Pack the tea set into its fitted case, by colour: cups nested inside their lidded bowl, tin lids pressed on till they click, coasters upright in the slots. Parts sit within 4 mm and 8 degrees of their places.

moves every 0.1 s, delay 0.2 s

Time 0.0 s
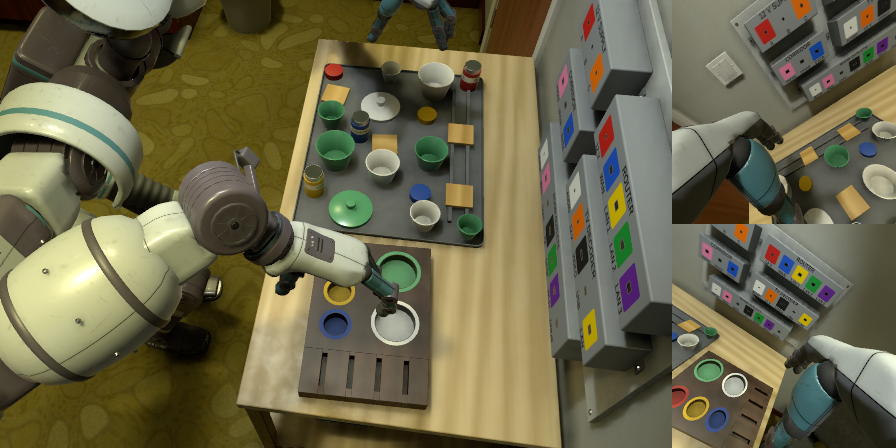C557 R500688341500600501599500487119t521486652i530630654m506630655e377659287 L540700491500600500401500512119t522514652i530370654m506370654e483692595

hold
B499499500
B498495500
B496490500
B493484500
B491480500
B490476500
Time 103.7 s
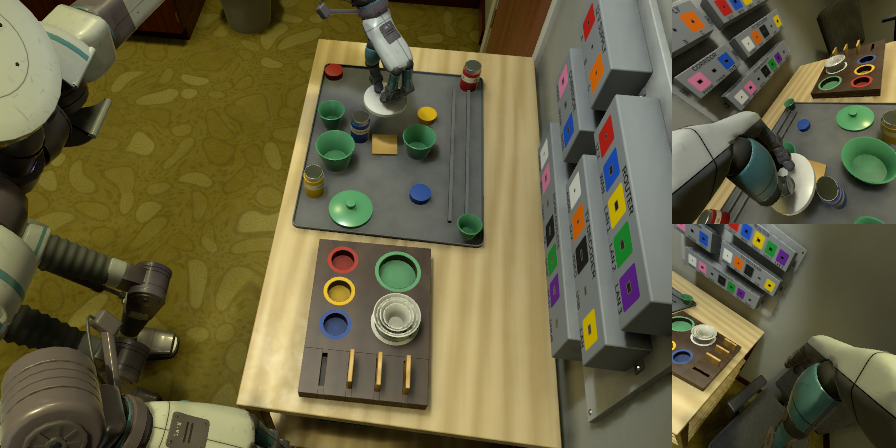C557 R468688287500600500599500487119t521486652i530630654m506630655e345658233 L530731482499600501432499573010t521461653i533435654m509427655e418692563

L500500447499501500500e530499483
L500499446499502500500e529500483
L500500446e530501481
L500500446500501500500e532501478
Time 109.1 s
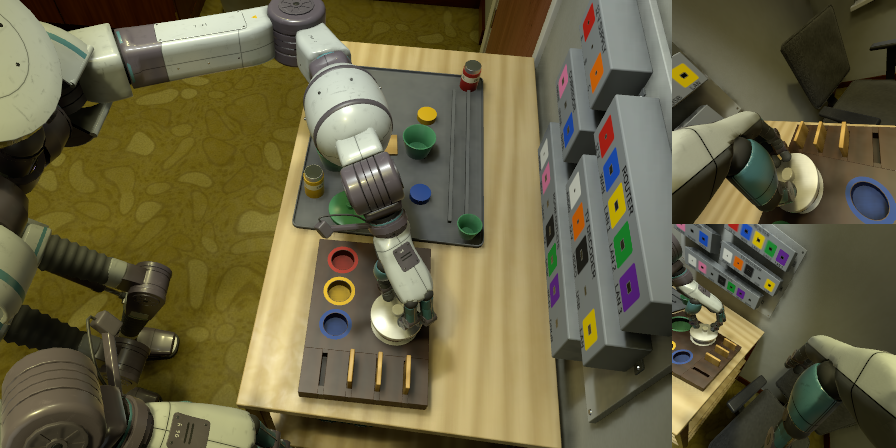C557 R468688287500600501599500487119t521486652i530630654m506630655e345659233 L530740361500600500439501580037t521471653i533414655m509413655e483696492

L512504552t500512500i500489500m500489500e482503538
L513504553e480503539
L512505553e479503537
L512506554e478503535
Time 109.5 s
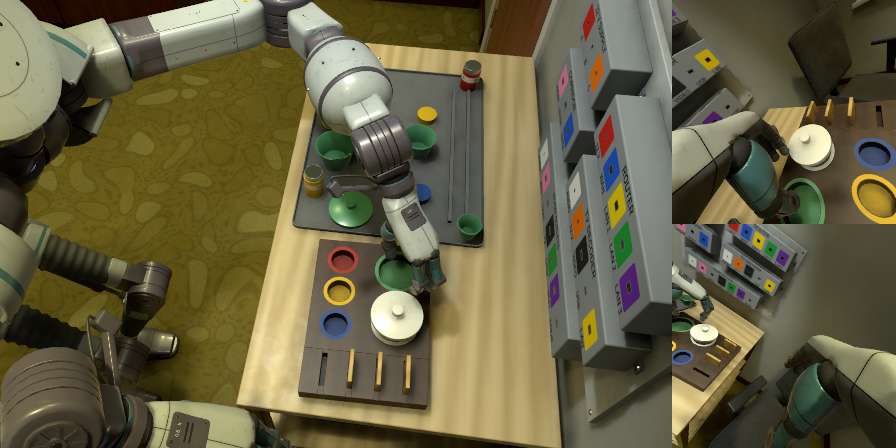C557 R468688288500600501599500487119t521486652i530630654m506630655e345659233 L534740379500600500439500580061t521483653i533402655m509401655e477696507

L513506553m500499500e479503531
L513508553e478504530
L513509553e478504528
L513510553e478504526
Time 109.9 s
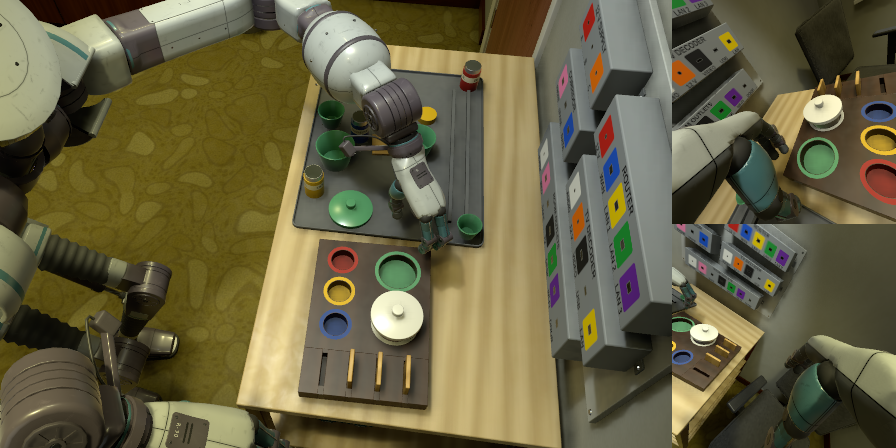C557 R468688287500600501599500487119t521486652i530630654m506630655e345659233 L540742403500600499440500580069t521487653i533398655m509397655e467698522

L512513552e479503524
L511516547
L509519539
L506520525
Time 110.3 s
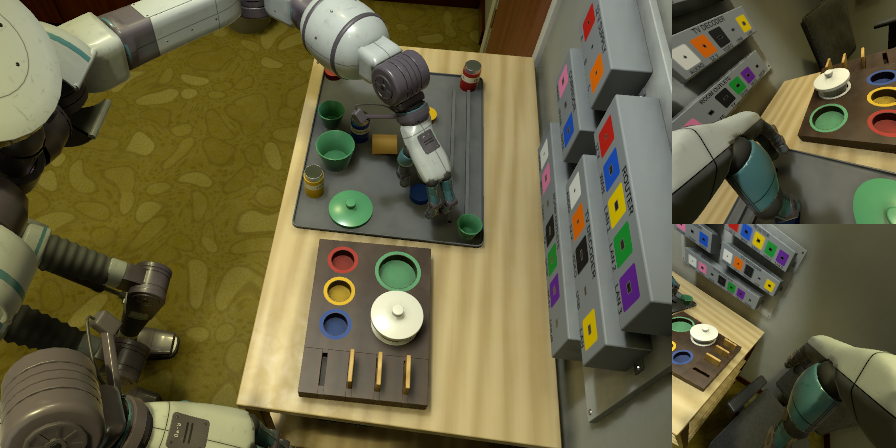C557 R468688288500600501599500487119t521486652i530630654m506630655e345659233 L546748429500600500440500580070t521487653i533397655m509397655e458699534

L503518511
L501511503
hold
hold
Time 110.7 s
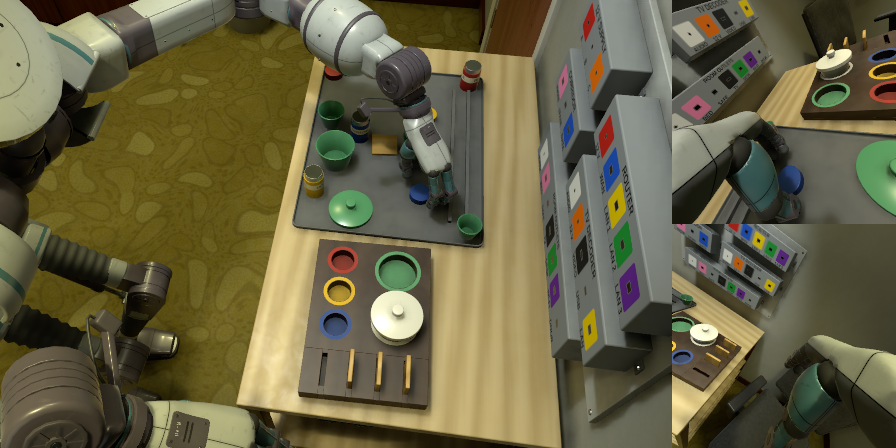C557 R468688288500600500599500487119t521486652i530630654m506630655e345659233 L548756438499600500440500580070t521487653i533397655m509397655e453703539

hold
L500506500t500498500i500501500m500502500
L500512500t500494500i500505500m500505500
L500512500m500505500
L500509500t500495500i500505500m500505500
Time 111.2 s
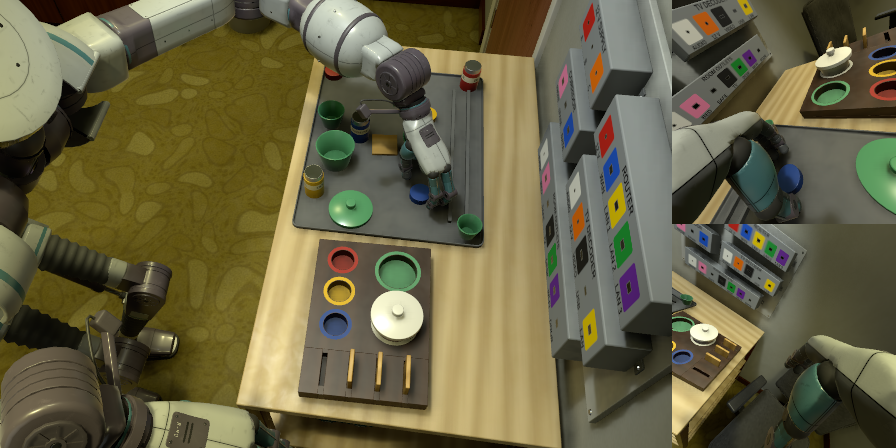C557 R468688288500600500599500487119t521486652i530630654m506630655e345659233 L548756438500600500440500580070t521487653i533398655m509397655e453703539

Lt500496500i500505500m500505500
L500502500t500496500i500505500m500505500
Li500506500m500505500
Lt500496500i500506500m500505500
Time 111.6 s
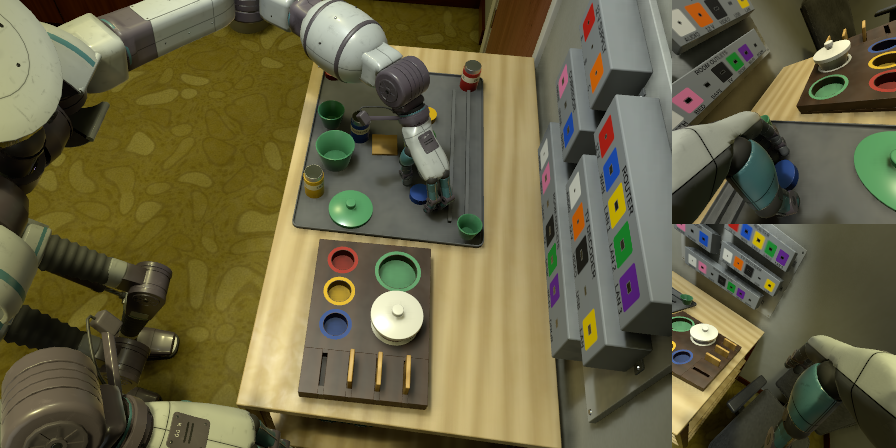C557 R468688288500600500599500487119t521486652i530630654m506630655e345659233 L548761438499600500440500580057t521481653i533404655m509403655e453705538

Lt500496500i500506500m500505500
Lt500496500i500506500m500505500
Lt500496500i500506500m500505500
Lt500496500i500506500m500505500
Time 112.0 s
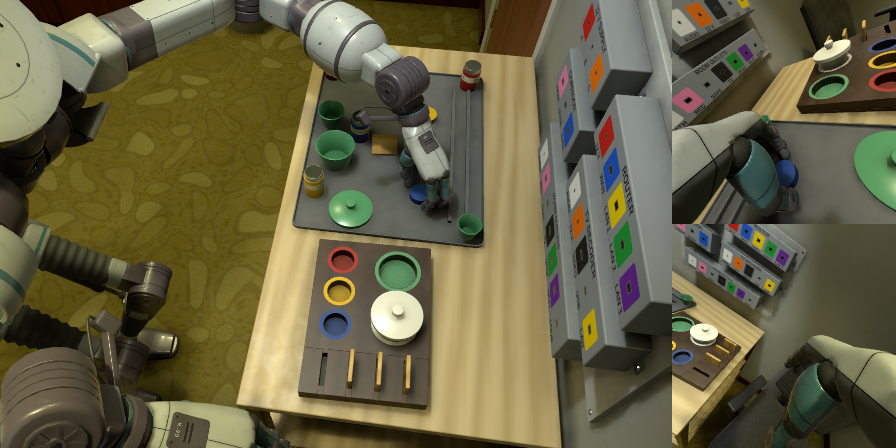C557 R468688287500600500599500487119t521486652i530630654m506630655e345659233 L548761438500600500440500580046t521477653i533411655m509410655e453705538

Lt500501500i500503500m500500499
Lt500496499i500502499m500501499
Lt501492499i500502499m500503499
hold
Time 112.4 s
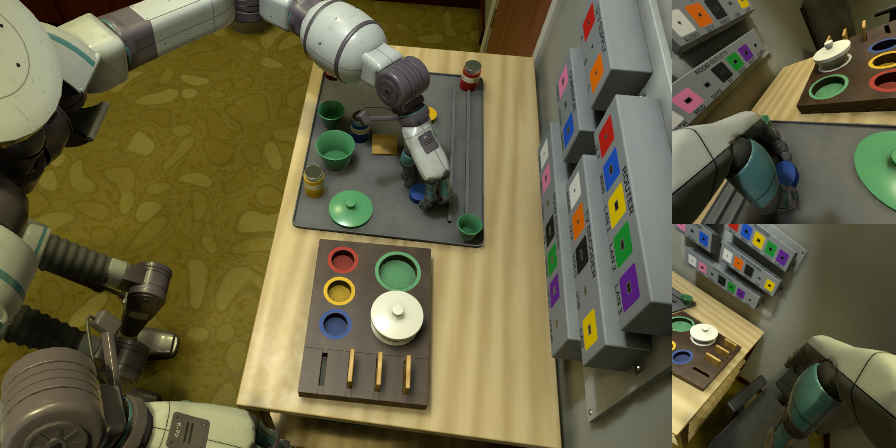C557 R468688287500600500599500487119t521486652i530630654m506630655e345659233 L548761438500600500440500580041t521476654i534416655m509413655e453705538

L499499500i500503499
L499494500t500493499i499504499m500504499
L498487503e499491502
L492483512501500502500
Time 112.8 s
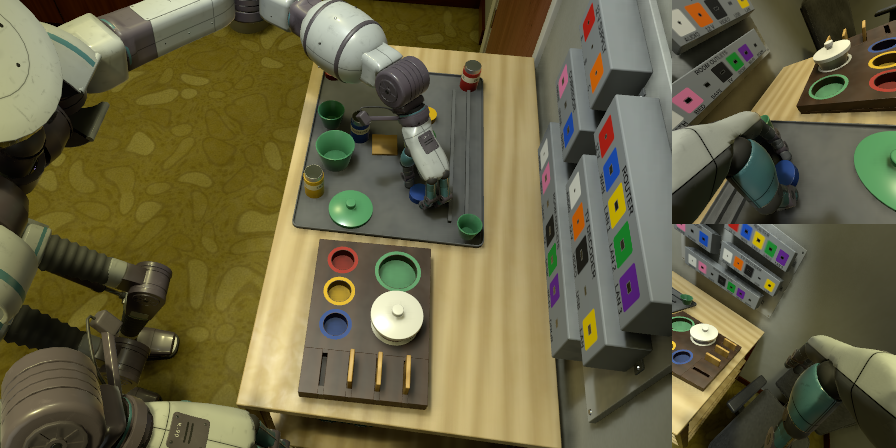C557 R468688287500600500599500487119t521486652i530630654m506630655e345659233 L548761438500600500440500580040t522474653i534416655m509413655e453705539

L485482522502500504500
L479482531502500505500
L475481538502500506500t500492499
L472482541502500507500t500491498i500505499m500505498
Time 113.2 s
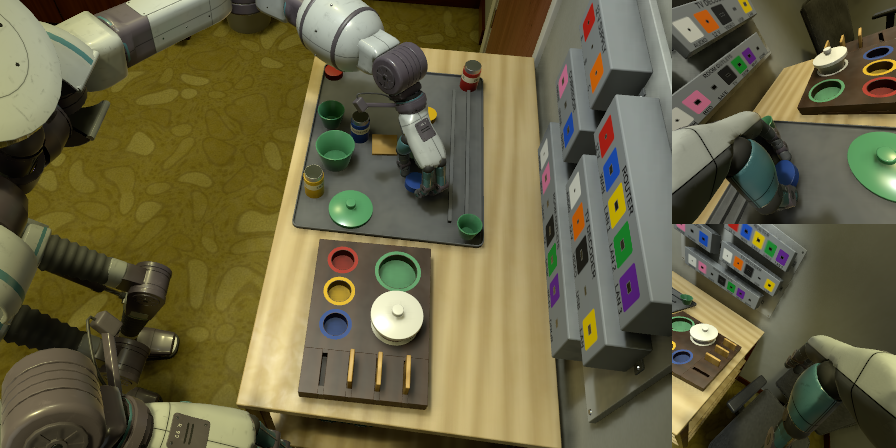C557 R468688287500600501599500487119t521486652i530630654m506630655e345659233 L544754443497600502439497580039t522474653i533416654m509413655e450701542

L472482541502500508500t500490498
L472483541502500508500e472488520
L473484540502500507500m500505499
L474485538502500507500
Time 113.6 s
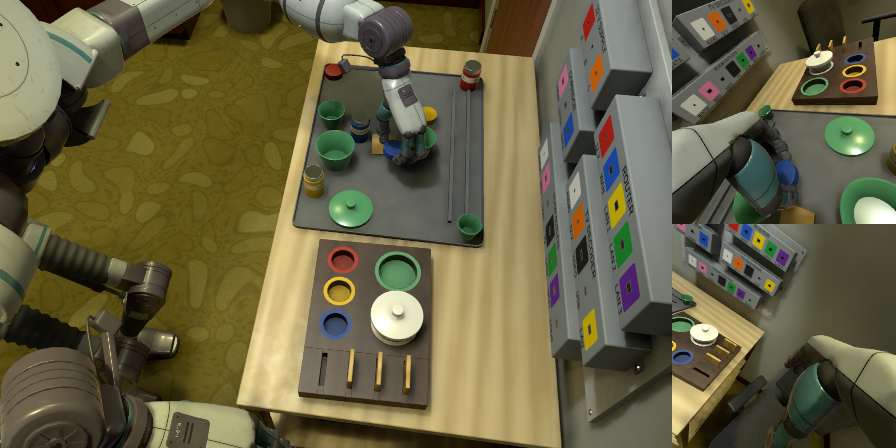C557 R468688288500600501599500487119t521486652i530630654m506630655e345659233 L533746461488599504440489579039t521474653i534416654m509413654e438698551

L477487534502500507500
L483494525
L490500515501500503500
L495502507
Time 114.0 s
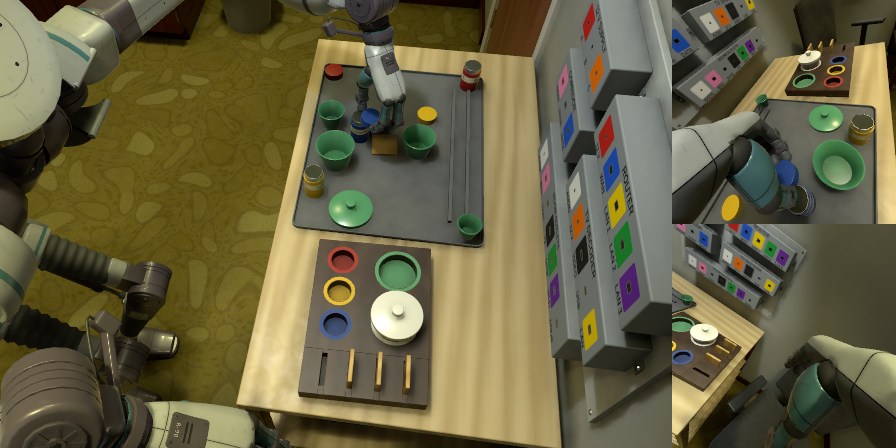C557 R468688288500600501599500487119t521486652i530630654m506630655e345659233 L521740477479598507441482579039t521474653i534416654m509413655e427694559

hold
hold
hold
L500502500
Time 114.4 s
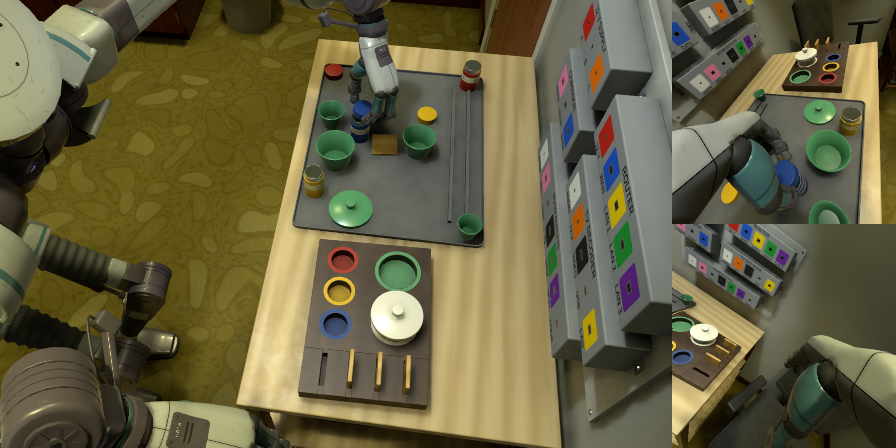C557 R468688287500600501599500487119t521486652i530630654m506630655e345659233 L518740481477597507441480579039t521474653i534416654m509413655e424694560

L500505500
L500506500
L500505500
L500504500
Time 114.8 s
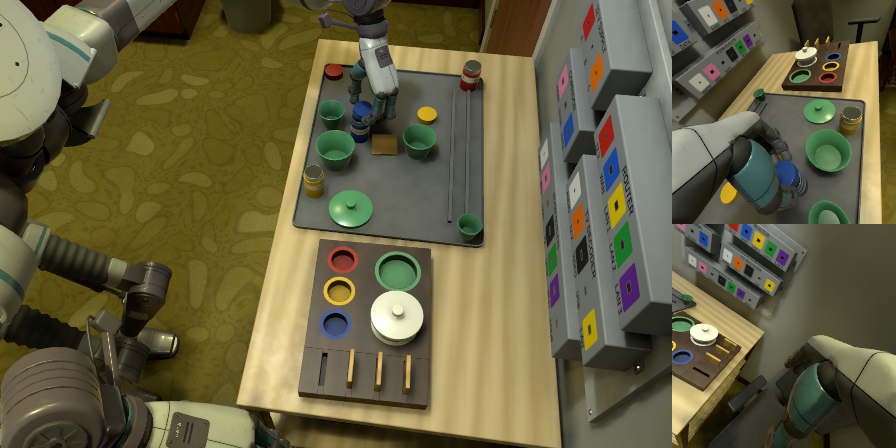C557 R468688287500600500599500487119t521486652i530630654m506630655e345659233 L518741481476597507441480578039t521474653i534416654m509413655e424694560

L500504500
L499503501
L497503501
L497502501499500499500
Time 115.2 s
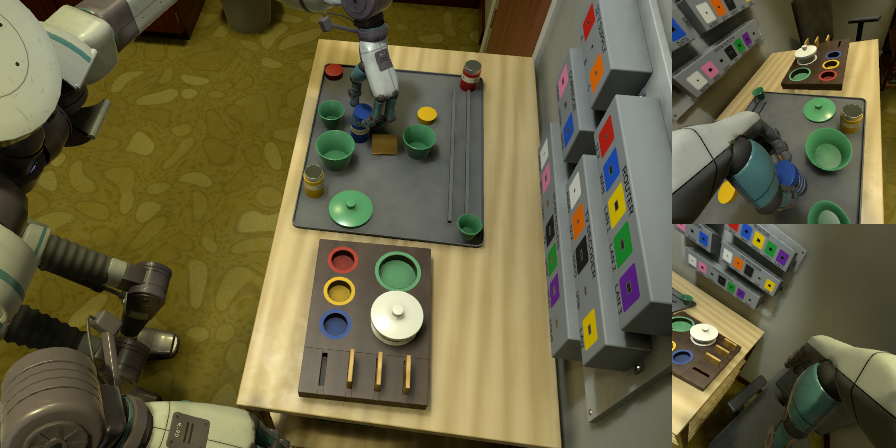C557 R468688287500600500599500487119t521486652i530630654m506630655e345659233 L518743481476597507441480578039t521474653i534416654m509413655e424694560

L497502501499500497500t501490498
L497502501499500495500
L497502501498500493500
L497503501497500491500
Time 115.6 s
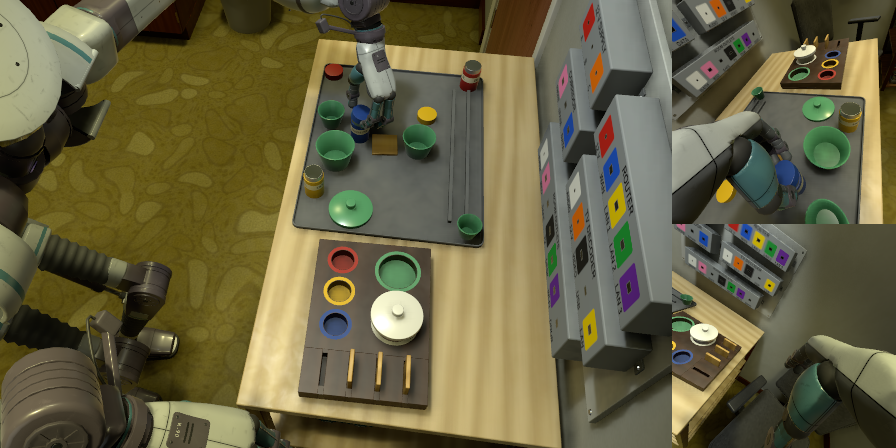C557 R468688287500600501599500487119t521486652i530630654m506630655e345659233 L517744482478597507441481579039t521474653i534416654m509413655e422694561

L497503501496500490500
L497503501496500490500
L497503501497500491500
L498502501498500494500
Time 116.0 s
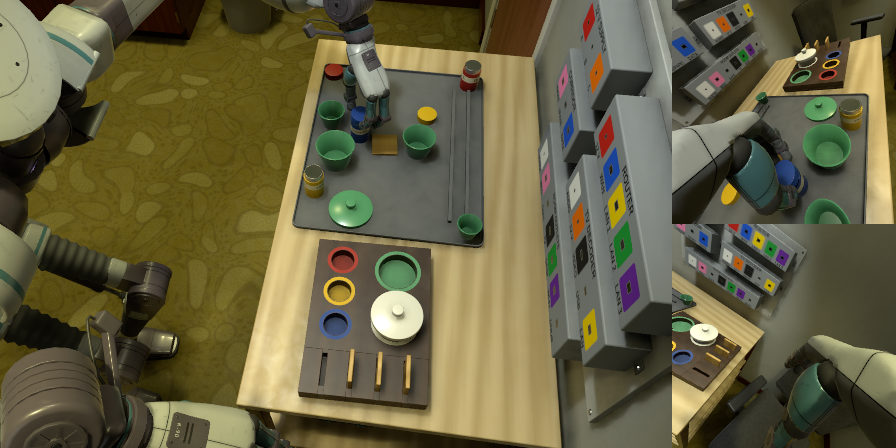C557 R468688287500600501599500487119t521486652i530630654m506630655e345659233 L516745482491600503439492579039t522474653i534416654m509413655e414694565

hold
L500500500
hold
Lt501493499i499504499m500504499
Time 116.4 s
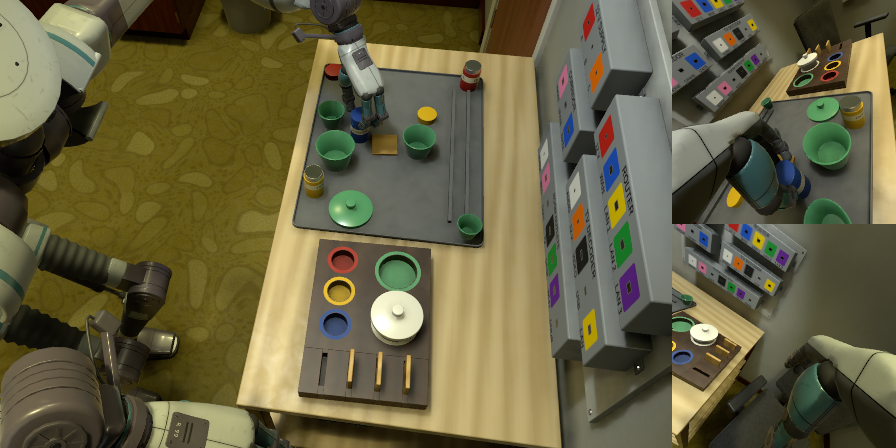C557 R468688288500600501599500487119t521486652i530630654m506630655e345659233 L516746482500600500439500579039t522474653i534416654m509413655e409694567

Lt500498500i500501500m500501500
Lt500501500i500499500m500499500
hold
Li500499500m500499500
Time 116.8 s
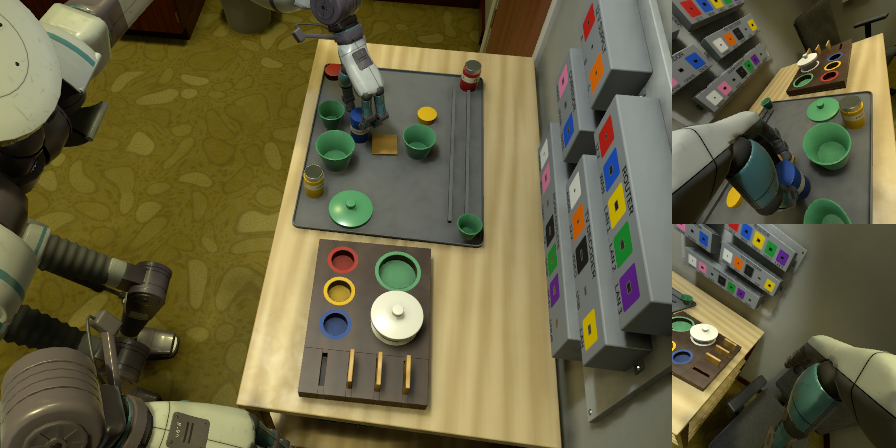C557 R468688288500600500599500487119t521486652i530630654m506630655e345659233 L516746482500600500439500579040t522475653i534416655m509413655e409694567

Lt500501500i500499500m500499500
Lt500503500i500497500m500497500
Lt500507500i500491500m500492500
Lt500509500i500487500m500490500
Li500488500m500491500
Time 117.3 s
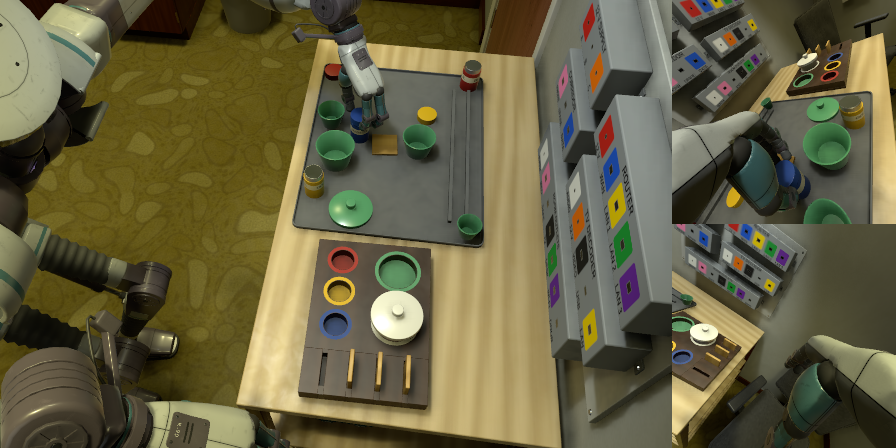C557 R468688287500600500599500487119t521486652i530630654m506630655e345659233 L516746482500600500439500579043t522476653i534414655m509411655e409694567

hold
Lt500500501
Lt500499500
hold
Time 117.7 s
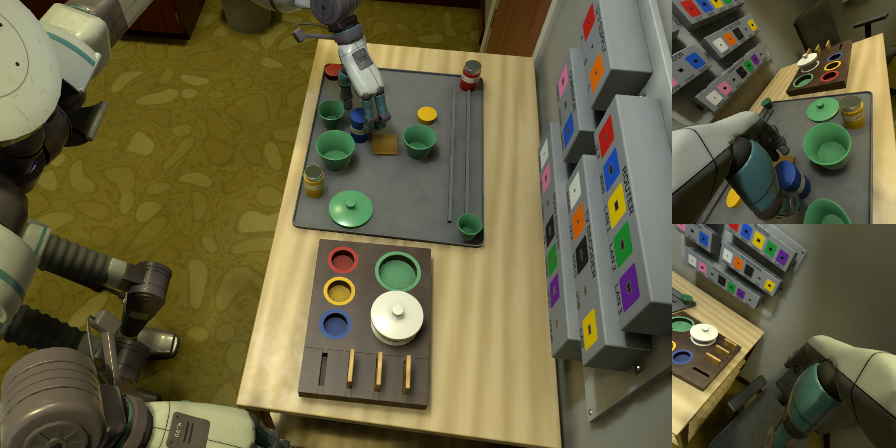C557 R468688287500600500599500487119t521486652i530630654m506630655e345659233 L516746482500600500439500579063t521485653i534401655m509401655e409694567

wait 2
L500495500
L500490500
L498489502
L495490506
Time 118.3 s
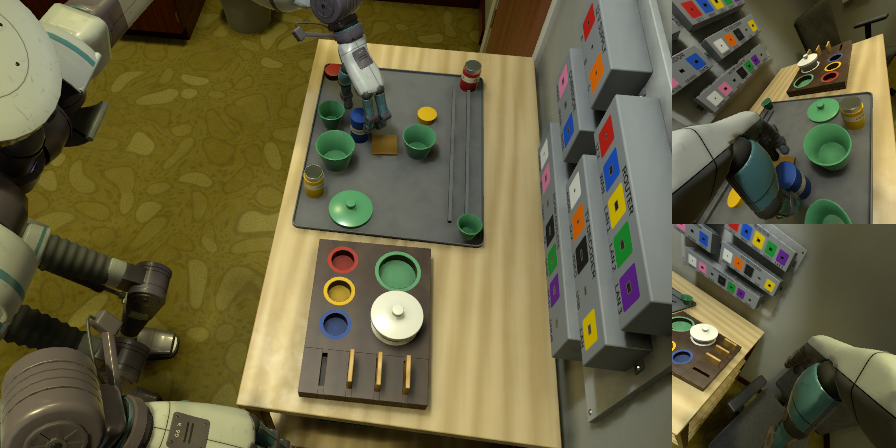C557 R468688288500600500599500487119t521486652i530630654m506630655e345659233 L516745482500600500439500579064t521484653i534400655m509400655e409694567

L490493512
L487498517
L487502517
L490504513500500501500
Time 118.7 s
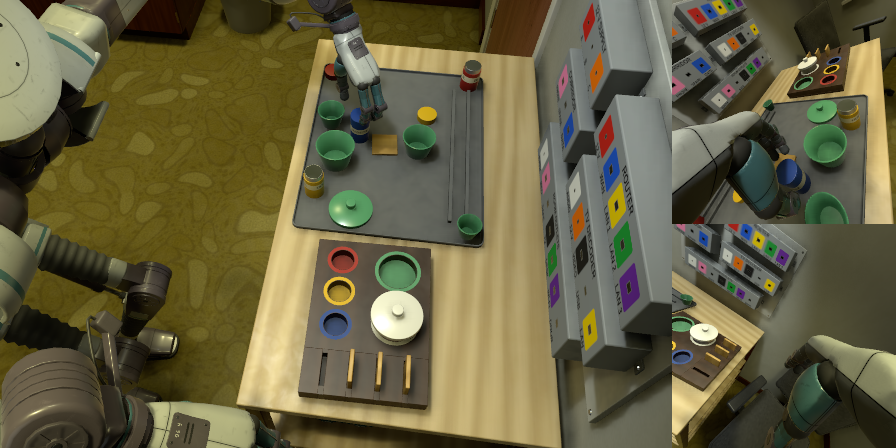C557 R468688287500600501599500487119t521486652i530630654m506630655e345659233 L513741486500600500439500579064t521484653i534400655m509400655e406692568

L495506507
L499507502
L500508500
L500511501i499500500
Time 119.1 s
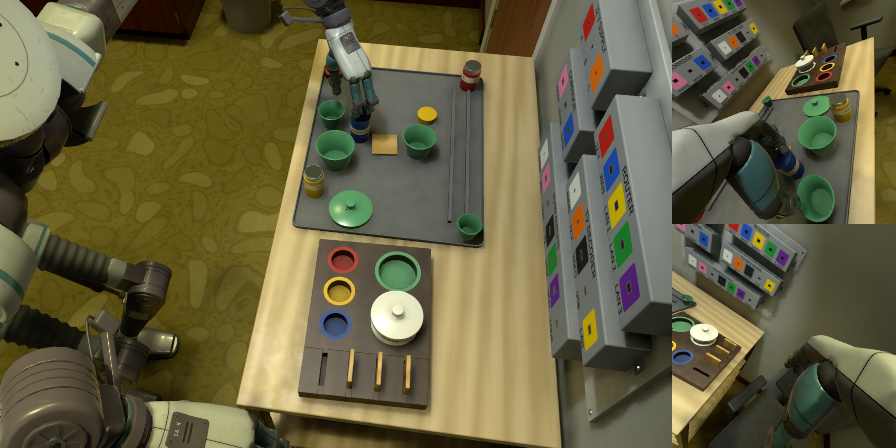C557 R468688287500600501599500487119t521486652i530630654m506630655e345659233 L510742490500600500439500579064t521484653i534400655m509400654e399691570

L500514501501500501500
L500517501
L500517501m500498501
L500515502
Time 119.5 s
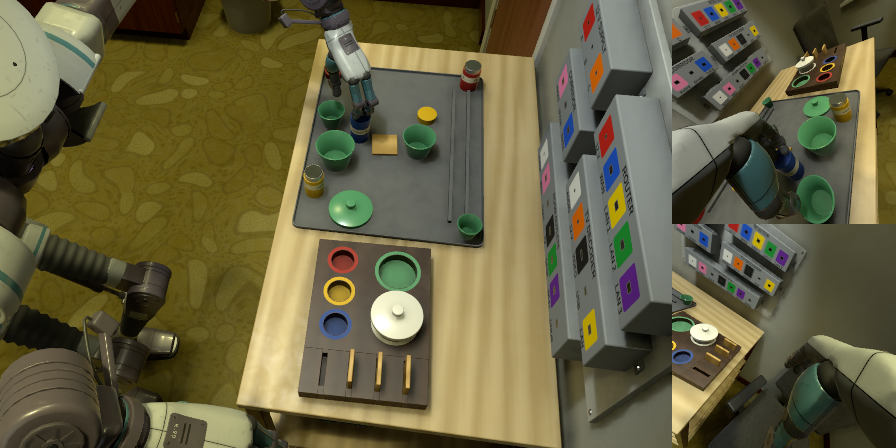C557 R467688287500600501599500487119t521486652i530630654m506630655e345659233 L510743490502600498439502580063t521484653i534401654m509401654e399691570

L500511502i499498501m500497502
L501506502m500497502
L501500501m500497502
L502496499
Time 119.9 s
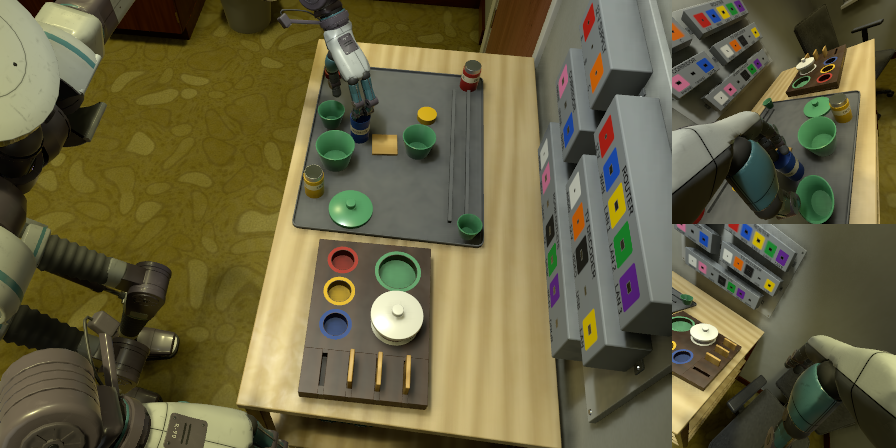C557 R467688287500600501599500487119t521486652i530630654m506630655e345659233 L509743490502600497439503579063t521484653i534400654m509401653e398691570

L505494494
L509495488
L513498483i501501499m500501499
L514500482m500502499e522500494
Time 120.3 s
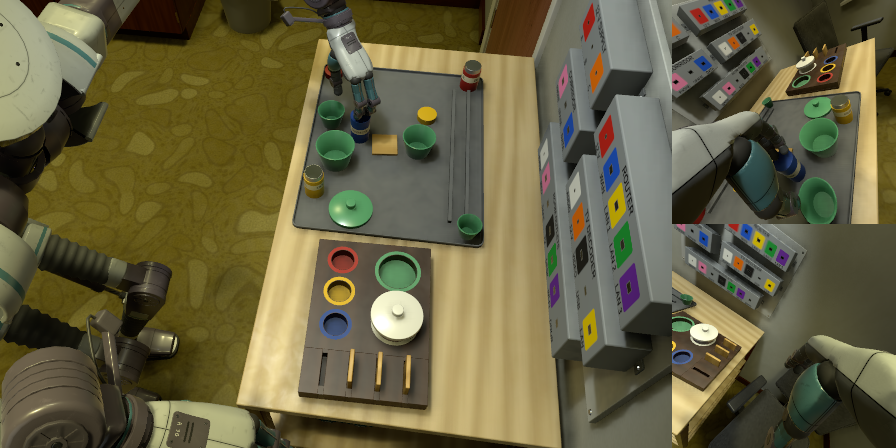C557 R468688288500600500599500487119t521486652i530630654m506630655e345658233 L511741489500600500439500579065t521484653i533399655m509398655e400692569

L511501486e516499495
L507501492
hold
hold
